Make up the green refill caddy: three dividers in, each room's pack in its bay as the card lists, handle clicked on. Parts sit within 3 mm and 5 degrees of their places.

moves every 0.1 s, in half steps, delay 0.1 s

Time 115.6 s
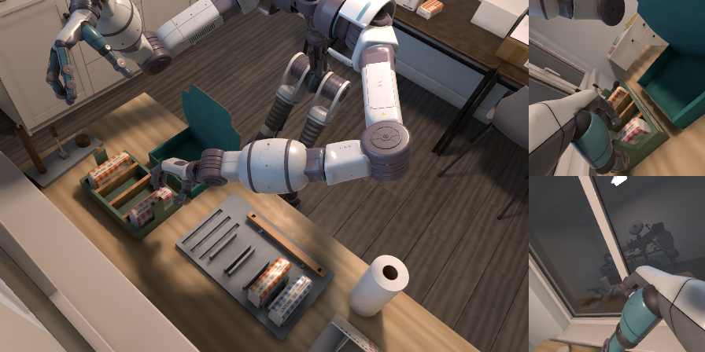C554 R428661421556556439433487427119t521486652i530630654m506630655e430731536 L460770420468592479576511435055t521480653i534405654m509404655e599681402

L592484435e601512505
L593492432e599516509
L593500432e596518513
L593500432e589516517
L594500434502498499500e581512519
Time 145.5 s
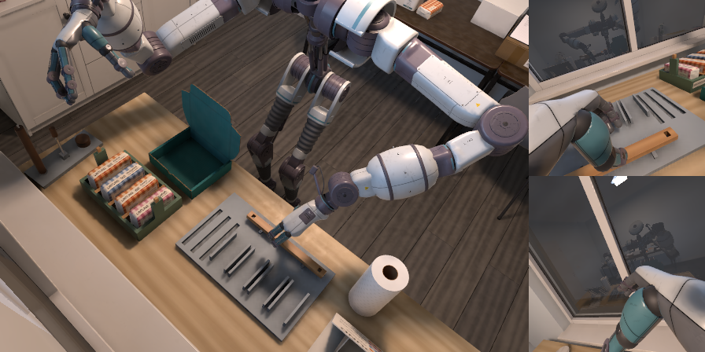C554 R428661421556556439433487427119t521486652i530630654m506630655e430731536 L551784398472595512564509577042t521473653i534411654m509411654e685686434

L513502495
hold
hold
hold
L497518504503502501500
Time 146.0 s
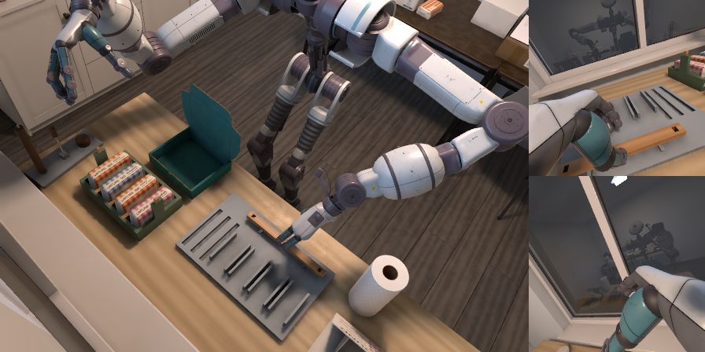C554 R428661421556556439433487427119t521486652i530630654m506630655e430731536 L554784397472595512561508579042t521473653i534411654m509411654e686686435

L497534506505504504500
L498546505504504503500
L499546503503502501500
L499546503
L500538500e482504485
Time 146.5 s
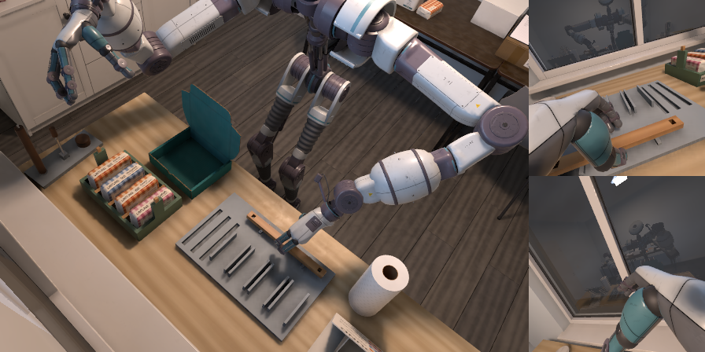C554 R428661421556556439433487427119t521486652i530630654m506630655e430731536 L554793398471595515563507577042t521473653i534411654m509411654e683687433

L500522500
hold
L503502501500500500500
Lt500499500i500501500m500501500
Lt500495500i500505500m500504500
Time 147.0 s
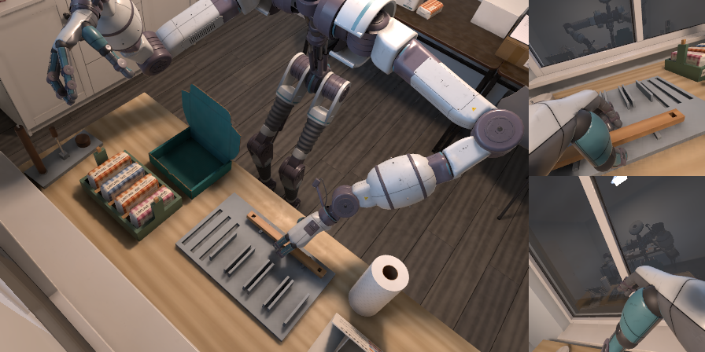C554 R428661421556556439433487427119t521486652i530630654m506630655e430731536 L554798398471595515563507577042t521473653i534411654m509411654e681688431

Lm500504500
Lt500496500i500505500m500504500
Lt500496500i500505500m500504500
Li500505500m500504500
Lt500496500i500499500m500504500
